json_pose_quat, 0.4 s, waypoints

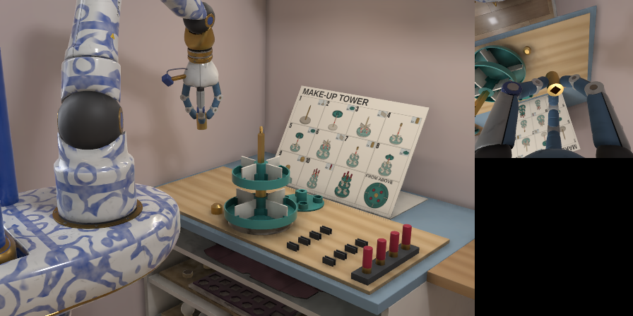R 478 274 255, 12 17 -98, 58 78 21, 21, tips 0 -18 146, 17 10 146, -15 8 146. Camera -367 -973 626, 58 76 -31, 79 -61 0
{"arm": {"position": [0.478, 0.274, 0.255], "rotation": [0.032, 0.312, 0.944, 0.102], "gripper": 0.021, "thumb": [0.000, -0.018, 0.146], "index": [0.017, 0.010, 0.146], "middle": [-0.015, 0.008, 0.146]}}

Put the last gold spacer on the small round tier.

{"arm": {"position": [0.514, 0.144, 0.318], "rotation": [0.052, 0.497, 0.861, 0.090], "gripper": 0.006, "thumb": [0.000, -0.010, 0.142], "index": [0.004, 0.002, 0.140], "middle": [-0.003, 0.002, 0.140]}}
